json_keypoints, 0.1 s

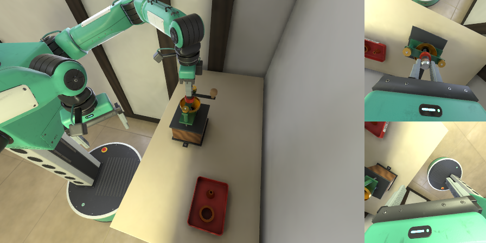R 421 -134 1080, 0 0 -100, -82 -57 0, 110. L 656 78 1058, 0 0 -100, 4 100 0, 25. Base. Camera 688 -379 1474, -9 60 -80, 100 7 -6
{"right": {"points": [421.4, -133.6, 1199.8, 474.6, -96.7, 1079.7, 368.0, -171.1, 1079.9]}, "left": {"points": [656.6, 77.5, 1177.9, 657.1, 100.4, 1058.0, 655.1, 55.4, 1057.9]}, "base": [0.0, 0.0, 0.000]}

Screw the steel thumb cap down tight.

{"right": {"points": [421.5, -134.0, 1200.1, 474.7, -97.0, 1080.0, 368.1, -171.4, 1080.2]}, "left": {"points": [656.5, 77.8, 1178.0, 661.6, 86.3, 1058.0, 650.7, 69.6, 1058.1]}, "base": [-0.1, -0.1, -0.001]}
